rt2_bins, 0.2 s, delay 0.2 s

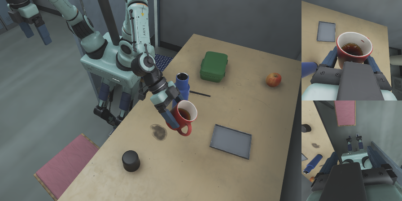R 297 10 446, 0 0 -100, 0 -100 0, 94. L 249 593 266, 10 70 -71, 99 -3 11, 78. Camera 650 740 845, -54 -36 -76, -51 86 -4

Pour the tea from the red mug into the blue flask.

0 128 128 128 128 128 128 0 125 108 156 127 122 100 66
